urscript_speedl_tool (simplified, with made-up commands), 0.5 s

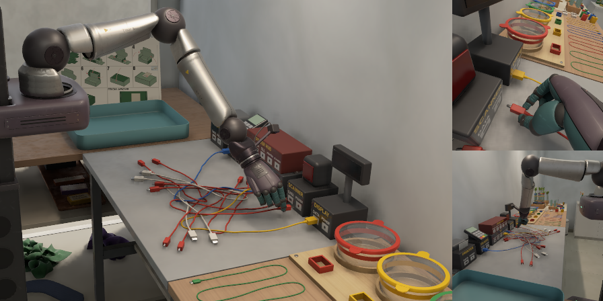R 174 764 1591, 39 91 15, 36 -1 -93, 2, tips 15 36 125, 16 59 125, 7 45 64, -10 43 57, -22 42 51. Base. Camera 799, 1 36 93, 100 -4 0

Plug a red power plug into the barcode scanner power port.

speedl(in_tool([0.025, -0.001, 0.016, 0.04, 0.02, -0.05]), a=5)
rq_move(255)
set_thumb([0.000, 0.000, 0.000])
set_index([0.000, 0.000, 0.000])
set_middle([0.000, 0.000, 0.000])
set_ring([0.000, 0.000, 0.000])
set_little([0.000, 0.000, 0.000])
set_base([0.000, 0.000, 0.000])
